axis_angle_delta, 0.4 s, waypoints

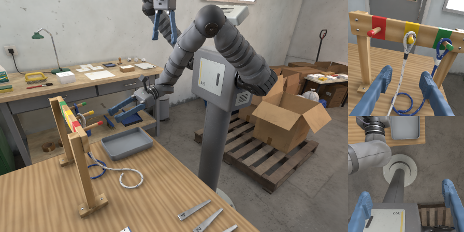R 327 -94 507, 0 0 -100, 17 -99 0, 124. L 621 26 254, 96 9 -28, 10 -100 0, 50. Camera 808 716 627, -49 -73 -48, -84 55 3

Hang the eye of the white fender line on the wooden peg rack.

left position: -0.3 0.0 0.1; rotation: 0.09 0.06 0.99 0.2
